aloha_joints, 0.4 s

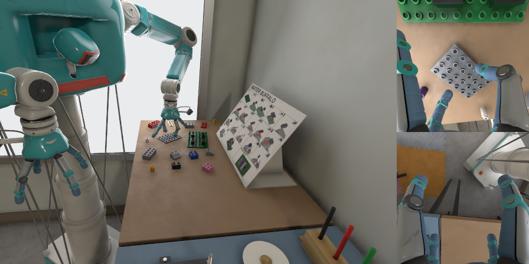R joints 54 55 -80 135 60 -82 1, 272 -201 145, 0 1 -100, 0 100 1, 126, tips 0 -73 123, 72 0 123, 0 72 123, -72 0 123. L joints 31 77 -88 129 38 -56 -120, 199 354 33, 1 0 -100, 96 -28 1, 53, tips 0 33 123, 95 0 110, 0 -33 123, -93 0 111. Torso joints 559. Base. Camera 738 -415 478, -41 81 -42, 88 48 6
[0.538, 1.342, -1.537, 2.253, 0.661, -0.979, -2.095, 0.42, 0.000, 0.033, 0.123, 0.095, 0.000, 0.110, 0.000, -0.033, 0.123, -0.093, 0.000, 0.111, 0.940, 0.966, -1.391, 2.350, 1.049, -1.436, 0.022, 1.00, 0.000, -0.073, 0.123, 0.072, 0.000, 0.123, 0.000, 0.072, 0.123, -0.072, 0.000, 0.123, 0.559, 0.000, 0.000, 0.000]

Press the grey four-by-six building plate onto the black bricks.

[0.523, 1.312, -1.544, 2.207, 0.643, -0.961, -2.097, 0.42, 0.000, 0.033, 0.124, 0.097, 0.000, 0.109, 0.000, -0.033, 0.123, -0.096, 0.000, 0.109, 0.940, 0.966, -1.391, 2.350, 1.049, -1.436, 0.023, 1.00, 0.000, -0.073, 0.123, 0.072, 0.000, 0.123, 0.000, 0.072, 0.123, -0.072, 0.000, 0.123, 0.559, 0.000, 0.000, 0.000]
